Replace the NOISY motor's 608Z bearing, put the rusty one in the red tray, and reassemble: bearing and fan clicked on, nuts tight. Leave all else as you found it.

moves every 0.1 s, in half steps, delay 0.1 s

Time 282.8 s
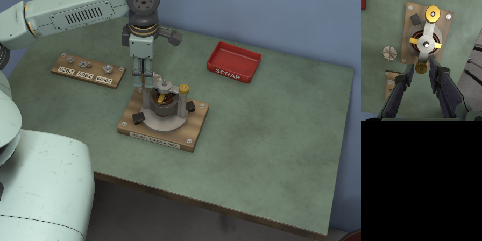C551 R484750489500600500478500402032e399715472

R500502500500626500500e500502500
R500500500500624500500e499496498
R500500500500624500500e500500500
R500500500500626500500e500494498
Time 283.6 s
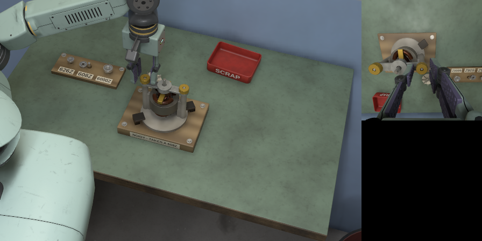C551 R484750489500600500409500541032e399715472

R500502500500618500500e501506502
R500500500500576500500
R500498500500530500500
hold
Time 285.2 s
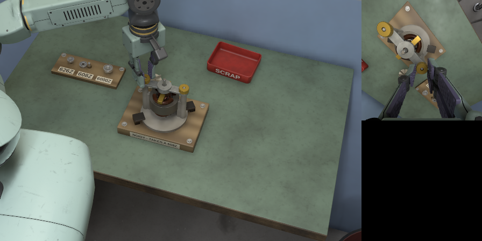C551 R484750489500600500421500438023e398707468

R500500498500376500500e500502502
R500500498500376500500e501504502
R500500498500376500500e500504502
R500500498500376500500e500498500
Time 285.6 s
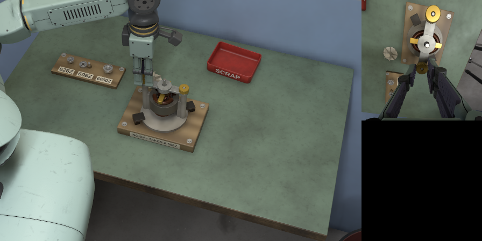C551 R484750489500600500500500400023e398706468

R500500498500376500500e500504502
R500500498500374500500e500498498
R500500498500374500500e500504502
R500500498500374500500e500502502
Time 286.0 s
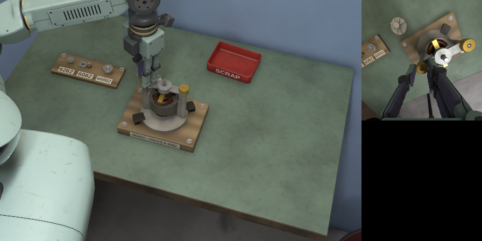C551 R484750489500600500584500446023e398706468

R500500498500376500500e500502500
R500500498500374500500e500496498
R500500498500374500500e500496498
R500500498500374500500e500502502
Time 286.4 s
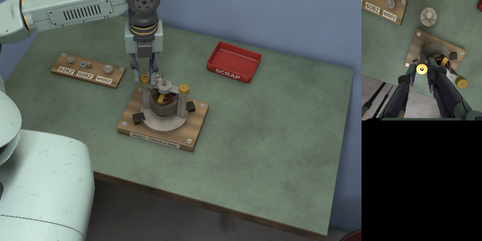C551 R484750489500600500595500531023e398706468

R500500498500374500500e500496498
R500500498500374500500
R500500498500384500500e500490494
R500500500500424500500
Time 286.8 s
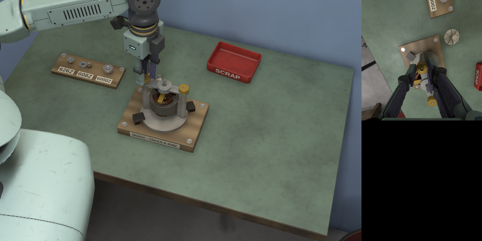C551 R484750489500600500535500594023e398704466

hold
hold
R500500500500500500500
hold
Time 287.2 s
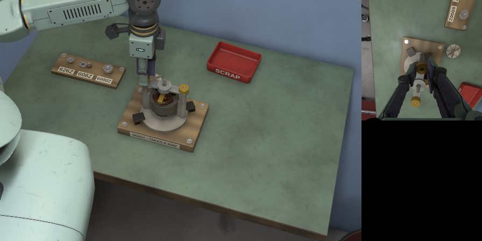C551 R484750489500600500513500599023e398704466

R500500500500508500510
R500500500500546500509
R500500500498590500500e503540521
R500500500498614500500
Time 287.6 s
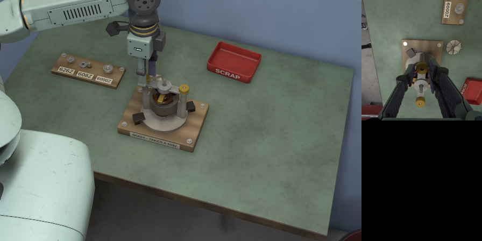C551 R484750489500600500543500590032e398708468

R502500500500618500500
R500500500502618500500
R500500500500620500500e502516507
R500500500500620500500
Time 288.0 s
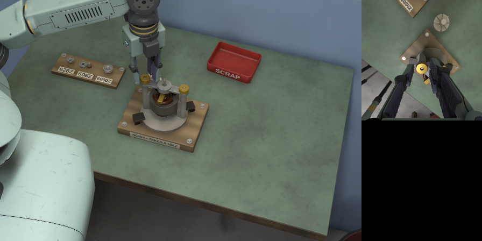C551 R484750489500600500593500538032e399714471

R500500500500620500500e498500500
R500502498500620500500e500500500
R500500500500620500500e499496498
R500500500500620500500e500500500
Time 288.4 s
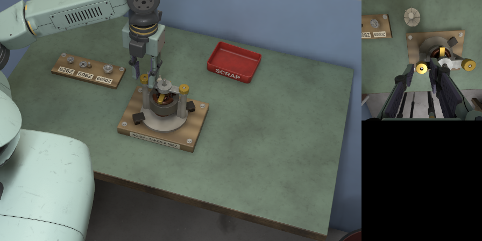C551 R484750489500600500585500447032e399715472

R500500502500620500500e499494498
R500500500500622500500e500500500
R500500500500622500500e501506502
R500500500500620500500e500500500
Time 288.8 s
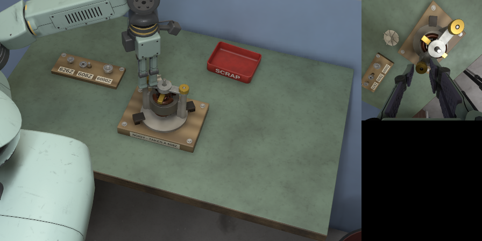C551 R484750489500600500525500403032e399714472

R500500500500618500500e500500500
R500500500500618500500e500498500
R500500500498622500500
R500500500500620500500e500498500
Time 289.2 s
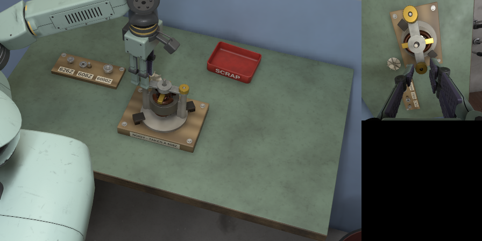C551 R484750489500600500445500417032e399715472

R500500500500620500500e500500500
R500498500500620500500e497490495
R502500500500620500500e502502500
R500500500500618500500e499492496
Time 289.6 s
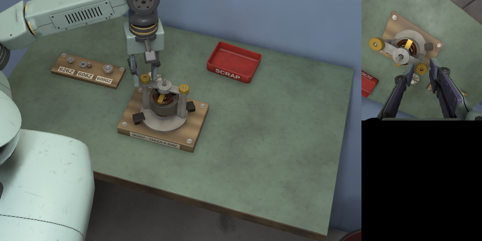C551 R484750489500600500401500487032e399715472

R500500500500620500500
R500500500500620500500e498498500
R500502500500612500500e500498500
R498500500500574500500
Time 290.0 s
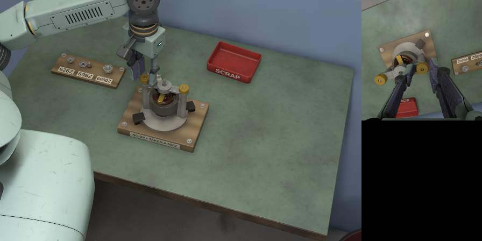C551 R484750489500600500430500572032e399715472

R500500500
R502500500500504500500
hold
R500500500500492500486
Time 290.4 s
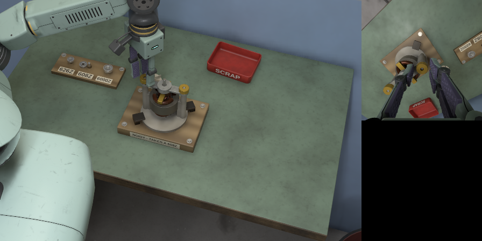C551 R484750489500600500440500580032e400715472

R500500500500454500500
R500500500500412500500
R498498500500388500500
R499498498500384500500e493454478
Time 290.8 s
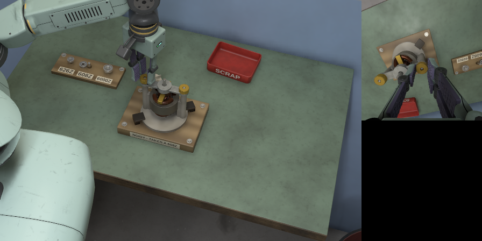C551 R484750489500600500408500540023e399711470

R499498498500384500500e498470485
R500498498500382500494e500484492
R500498498498382500500e500498498
R500498498498382500500e500494498
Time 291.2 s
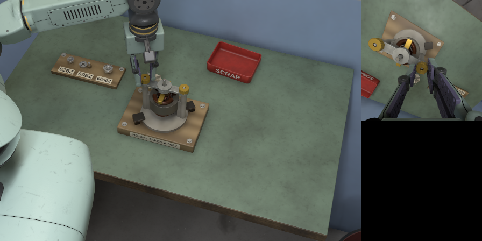C551 R484750490500600500409500459023e398706468

R500498498500384500500e500498500
R500496498500382500500e500496498
R500496498500380500500e501506502
R500496498500382500500e500498498
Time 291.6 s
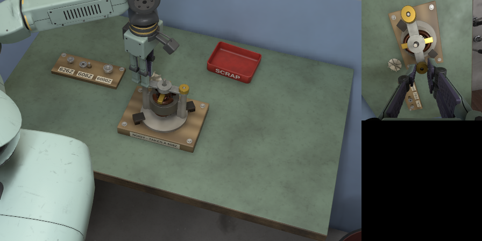C551 R484750490500600500469500405023e398706468

R500496498500382500500e501502502
R500496498500384500500e499492496
R500496498500382500500e500500500
R500496498500380500500e500500500
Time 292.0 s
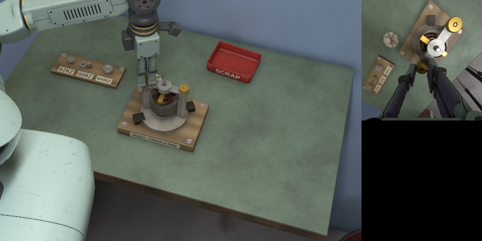C551 R484750489500600500550500413023e398706467

R500496498500382500500e501504502
R502496499500382500500e500494498
R502494499500382500500e500498500
R500494498500382500500e501504502
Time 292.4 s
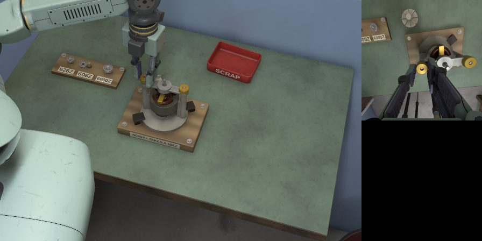C551 R484749489500600500598500479023e398706468

R500500500500382500500e500502500
R500500500500382500500e500500500
R500500500500382500500e500496498
R500500500500388500500e501508504
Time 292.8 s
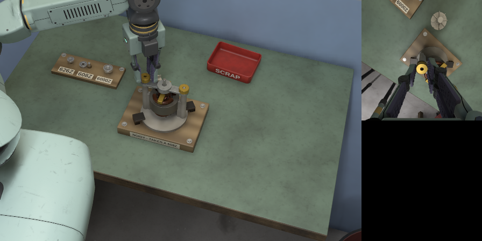C551 R484749489500600500582500558023e398706468

R500500500500428500500e500512506
R500500500500472500500
R500500500
hold
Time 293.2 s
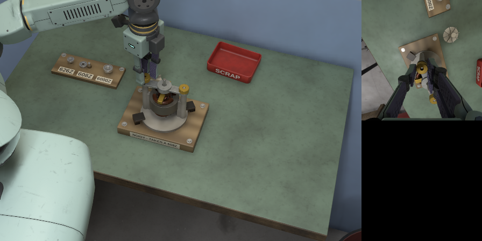C551 R484749489500600500559500581023e398707468

R500498500500502500500
R500486500500512500500
R498472500500524500500
R494468499500546500500
R488476499500564500500
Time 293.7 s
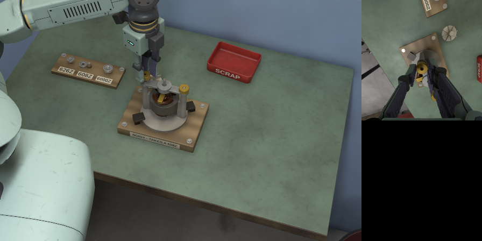C551 R484745489500600500568500573023e399707468

R476488498500580500500e487530509
R468496496500586500500e479536509
R462502494500588500500e470516496
R463504493500590502500e467508492
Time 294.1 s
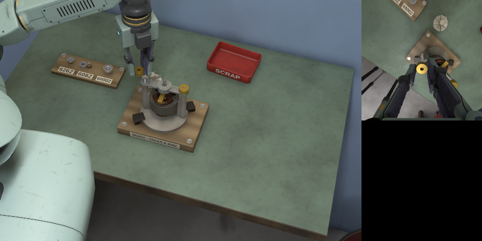C551 R479743488501600500597499525023e395712469

R461512492500592502500e461500484
R464520495500590500500e460506486
R466532495500590500500e459506483
R467542494500590500500e462520488
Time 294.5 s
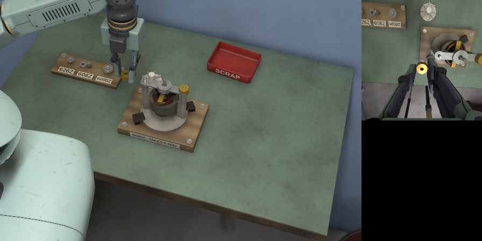C551 R471746487500600500592500462023e386713466

R468550494500590500500e460518486
R468554496500590500500e463528491
R468554496500590500500e462520486
R470556495500590500500e464524487
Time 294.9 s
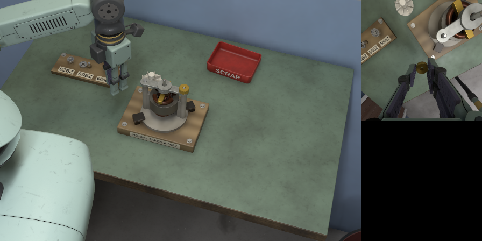C551 R464757486500600500551500414023e379718464

R468558494498590500500e465518483
R470558495500586500500e468530488
R474562497500574500500
R482568497500556500500
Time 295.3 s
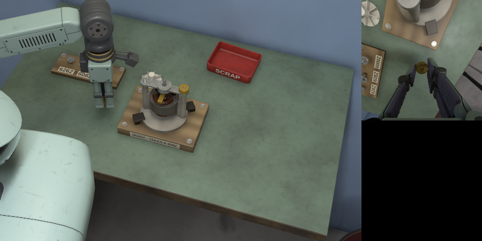C551 R458769485500600500491500400023e372725461

R490564498500532500500
R496554499
R498540500
R500526500
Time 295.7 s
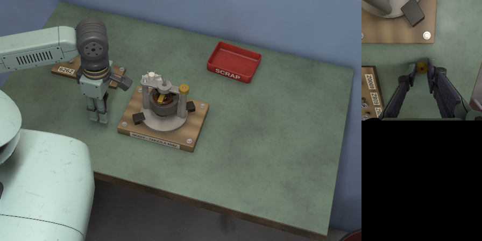C551 R456780484500600500471500404023e370731461

R500514500
hold
hold
R500500500500500500513
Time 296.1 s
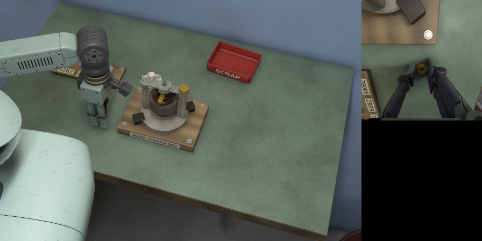C551 R456784485500600500471500404023e369733461

hold
hold
hold
hold
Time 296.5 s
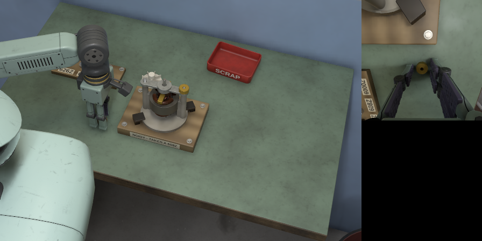C551 R456784485500600500471500404036e369733461

hold
R500480500502500500497
R502456499507502498500
R509432496516512494500
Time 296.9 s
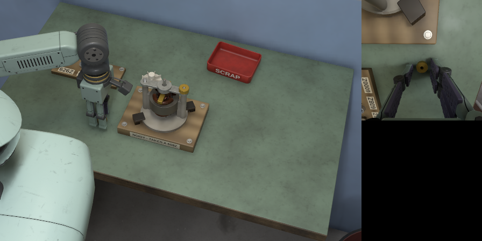C551 R456781485500600501471501404033e369732461

R520420495523524491500
R533418494530538489500
R543422494534548490500
R547424493537554493500
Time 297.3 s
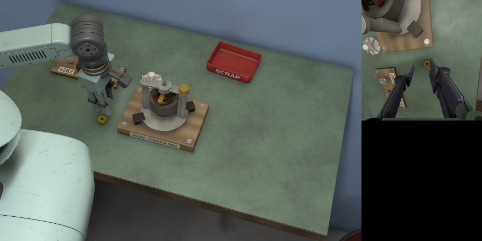C551 R462763483510597521450523417033e369725459

R550426492538556497500
R551430492539554502500
R559432494536554505500
R578444495524556510500
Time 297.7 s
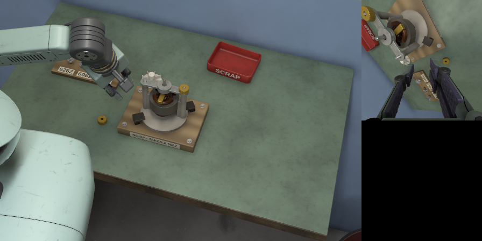C551 R471750482520590538425540446033e371721460

R594458497512556519500
R608476497498554524500e618468549
R610488497487552526500e628478547
R601500499479550528500e630488539
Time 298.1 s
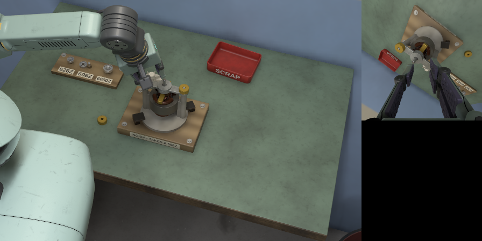C551 R494742481522593531405527485033e395713470

R588504502474548530500e630494531
R559512503472538530500
R532518502472530528500
R510524502478520521500
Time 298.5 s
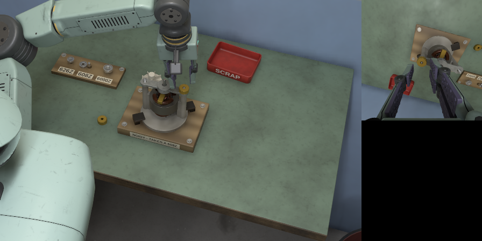C551 R507744482506600507401506510033e418713475

R501526502486512515500
R500528502
R500526502
R500516500500500500500
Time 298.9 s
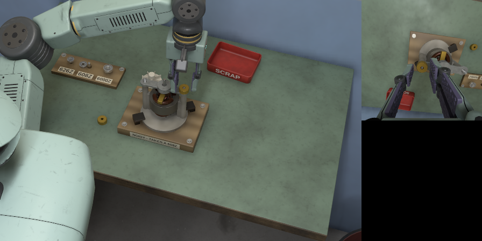C551 R508749482500600500401500516033e422715476

hold
hold
hold
R498500500500500500467
hold
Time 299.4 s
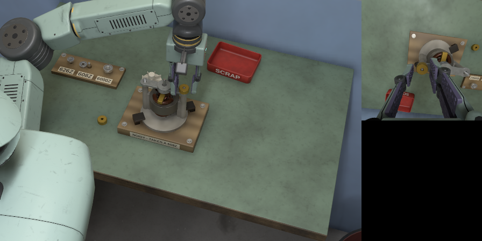C551 R508750482500600500401500516033e422716476

R500500500
hold
hold
hold
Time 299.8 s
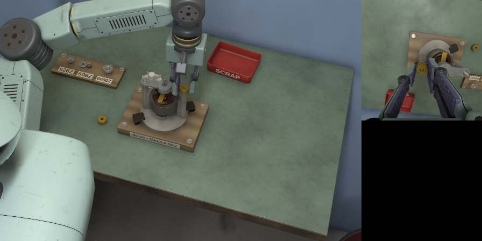C551 R507751482500600500401500516023e422716476

hold
hold
R500500502500492500500
R500500502500454500500
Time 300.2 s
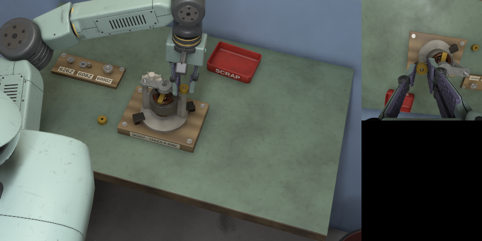C551 R507751482500600500401500515023e422716476

R500500500500410500500
R500500500500386500500
R500500500500382500500
R500500500500382500500
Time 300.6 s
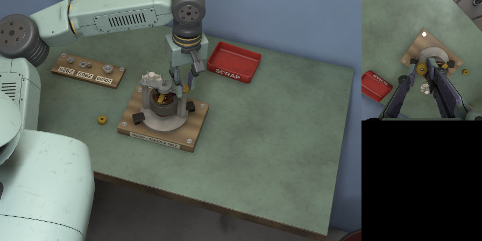C551 R508750482500600500416500446022e420710474

R500500500500382500500
R500500500500382500500e498486493
R498500500500384500500e499492496
R499500498500384500500e500504502
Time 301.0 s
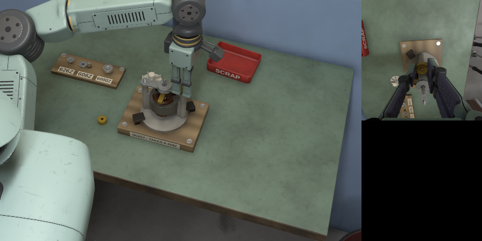C551 R508750482500600500483500401022e419706472

R499500498500380500500e500498500
R500500498500380500500e501508504
R500500498500384500500
R500500498500382500500e500500500
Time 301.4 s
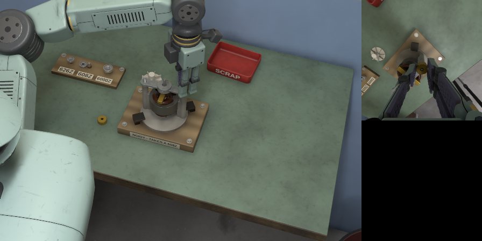C551 R507750482500600500554500416022e419707472

R500500498500382500500e500500500
R500500498500380500500e501506502
R500500498500384500500e502500500
R500500498500382500500e501504502
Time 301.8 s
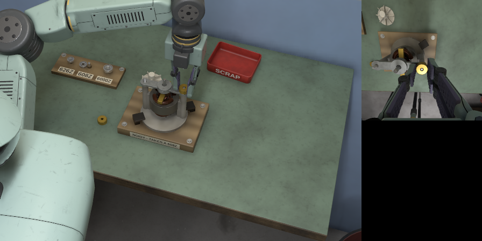C551 R507750482500600500600500495022e419706472

R500500498500384500500e502500500
R500500498500384500500e504504501
R502500499500382500500e502502500
R502500499500380500500
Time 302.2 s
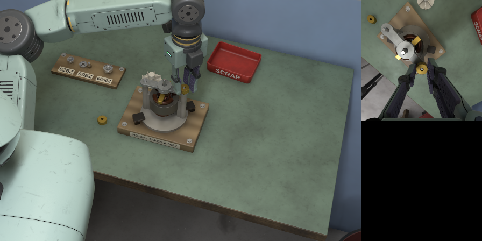C551 R507750482500600500571500570022e419707472

R502500499500390500500
R502500499500430500500
R502500499500472500500
hold
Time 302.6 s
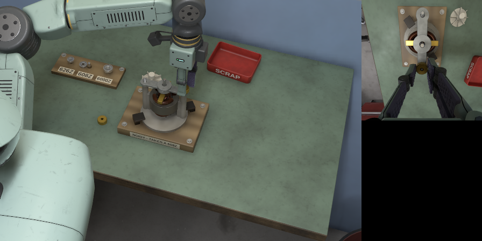C551 R507750482500600500526500597022e419702470

hold
R502500499498550500510
R502500499498600500509e505538520
R502500499500624500500
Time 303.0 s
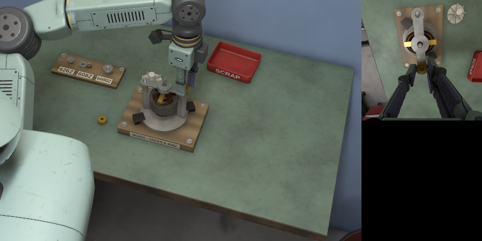C551 R507750482500600500556500583026e419706472

R500500500500626500500
R500500500500626500500
R500500500500628500500
R500500500500626500500e509540515
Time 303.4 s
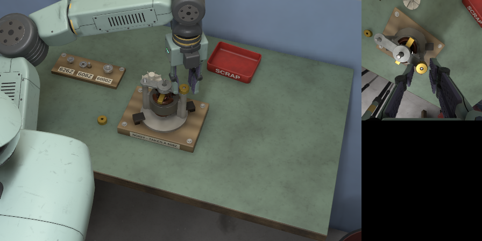C551 R508750482500600500598500520032e420711474

R500500500500626500500e505516505
R500500502500624500500
R500500500500624500500e499494498
R500502500500624500500e498496500
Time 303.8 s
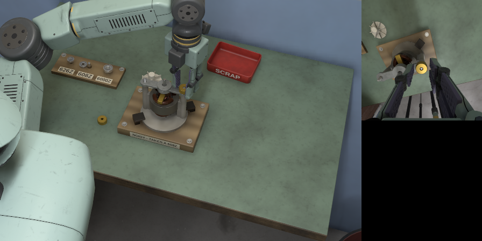C551 R507750482500600500577500436032e421716476

R500500500500626500500e498496500
R500500500500628500500e498498500
R500500500500626500500
R500500500500624500500e500500500
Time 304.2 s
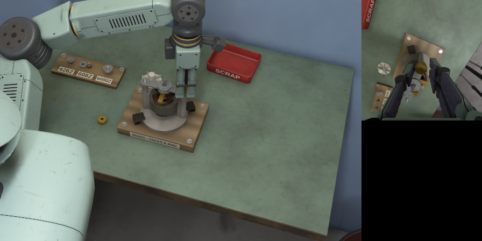C551 R507750482500600500487500401032e421716476

R500500500500624500500e500500500
R500500500500626500500e499496498
R500500500500626500500e496500499
R500500502500628500500e500500500
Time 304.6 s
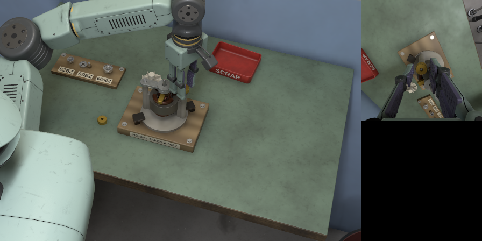C551 R507750482500600500415500447032e421715476

R500500500500628500500e499494498
R500500500500626500500
R500500500500626500500e500500500
R500500500500628500500e500498500
